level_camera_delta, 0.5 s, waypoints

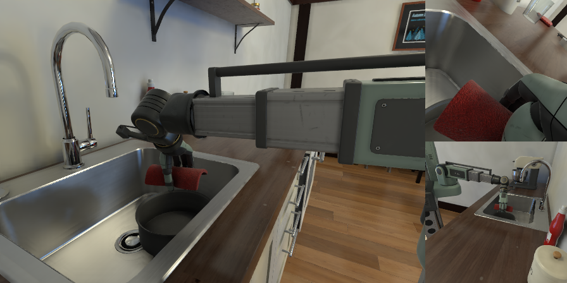R -95 286 555, 1 100 0, 22 -1 97, 43, tips 15 17 124, 21 74 125, 4 77 125, -12 70 121. Camera 1178, 0 30 95, 100 -1 0

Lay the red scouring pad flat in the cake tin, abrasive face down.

R495541496500507501499t500500500i500500500m500500500r500501500
